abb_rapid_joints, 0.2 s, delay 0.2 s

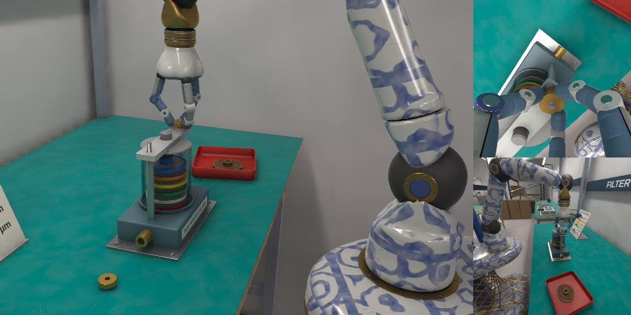R joints 33 21 -1 85 0 74 156, 455 -265 197, 0 0 -100, -98 18 0, 22, tips 0 -19 145, 18 2 145, -12 16 145. Torso joints 421. Base. Camera 393 640 475, -6 -93 -36, -100 4 5
MoveAbsJ [33.0,21.1,-1.1,84.7,0.4,74.5,156.0], vmax, fine, tool0;
g_MoveTo 22.3;
Set_thumb [0.0,-19.1,145.4];
Set_index [17.7,2.1,144.5];
Set_middle [-12.5,16.2,144.7];
Set_torso [420.7];
Set_base [0.0,0.0,0.0];

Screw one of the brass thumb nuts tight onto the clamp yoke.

MoveAbsJ [33.3,20.9,-0.5,84.5,0.2,74.9,152.8], vmax, fine, tool0;
g_MoveTo 25.2;
Set_thumb [0.0,-21.4,145.3];
Set_index [19.7,2.5,144.5];
Set_middle [-13.9,17.5,144.6];
Set_base [-0.1,0.1,0.0];
